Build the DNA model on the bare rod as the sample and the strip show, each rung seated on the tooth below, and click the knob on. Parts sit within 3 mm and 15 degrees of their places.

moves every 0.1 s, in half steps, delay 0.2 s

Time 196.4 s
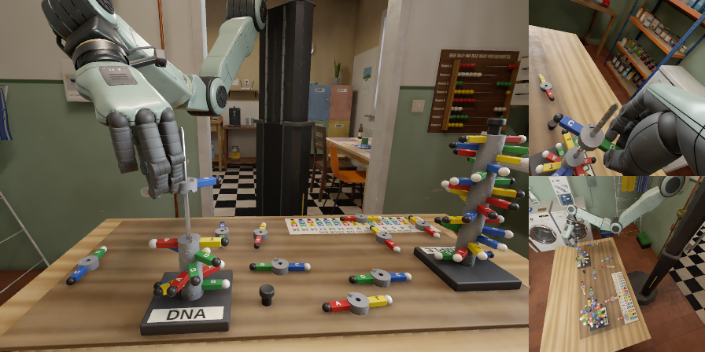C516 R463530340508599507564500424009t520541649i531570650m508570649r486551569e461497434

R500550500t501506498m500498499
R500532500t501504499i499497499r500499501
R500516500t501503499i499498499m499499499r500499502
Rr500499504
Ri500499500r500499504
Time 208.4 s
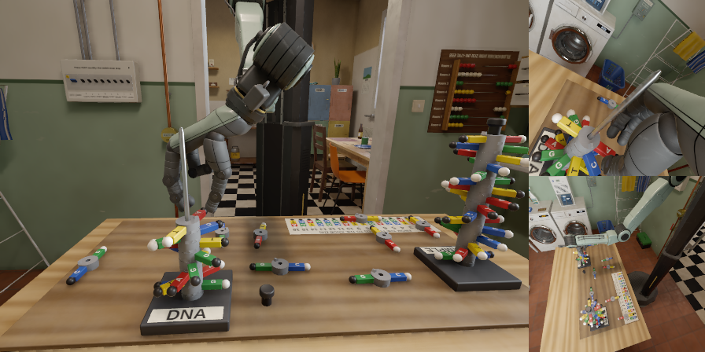C516 R472540356495600501402495520027t519533649i531578650m508580650r487550572e494491438

R525490552500456500500r500500503
R530502561501456502500
R541510570501454502500r500500501
R557516580500450500500
R569522585500448500500
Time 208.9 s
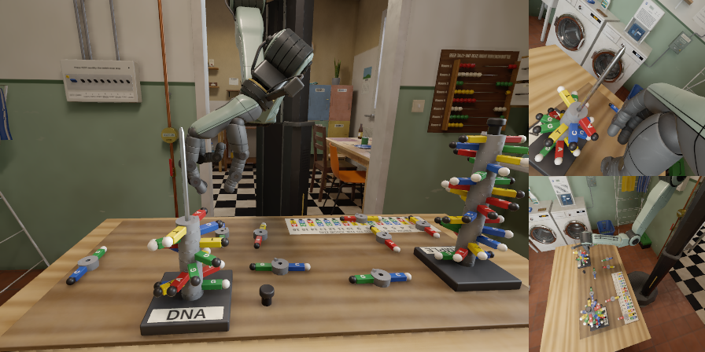C516 R479537369495600499402495480029t519532649i531581650m508580650r487548579e494505458

R582526585500450500500
R591530580502452499500
R596534574502454499500
R599538568502456499500
R599540565502458499500
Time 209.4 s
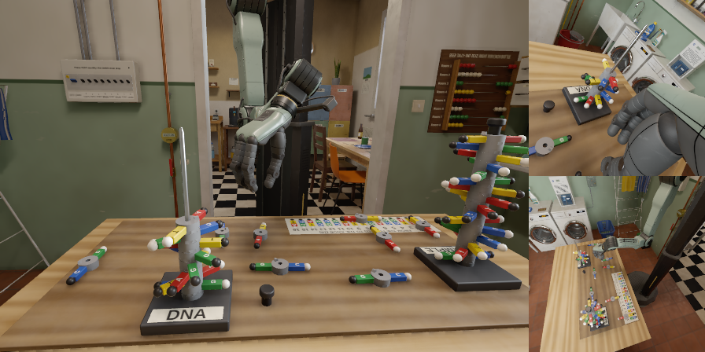C516 R500543392495600496423494437030t519532649i531581650m508580650r486548579e491515488

R599542565502460499500
R601546564500460497500
R602546563502458496500
R602546563503458497500
R601548561503460497500
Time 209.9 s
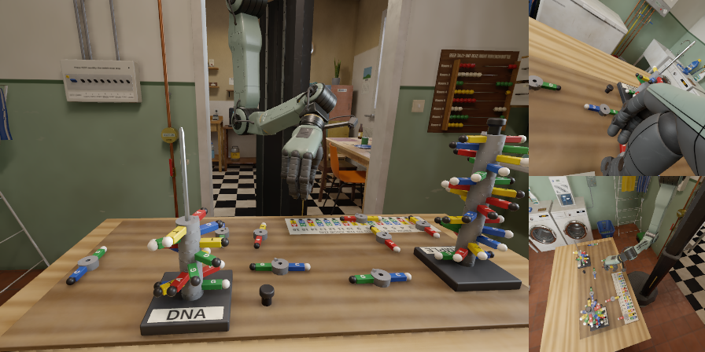C516 R525553408496600494450493413030t519532649i531581650m508580650r486548579e485517504

R603550560502460496500
R594550556500462497500
R584546550502466499500
R563540538503472497500
R541536523502480496500
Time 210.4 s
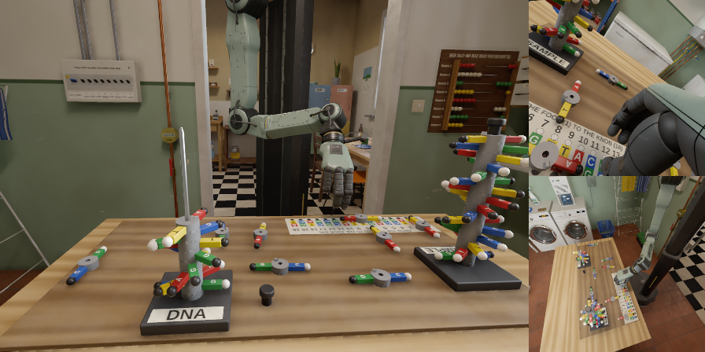C516 R553566425498600494487494401030t519532649i531581650m508581650r487548579e482517506

R520526512500488497500
hold
hold
R502500499502500499500
hold
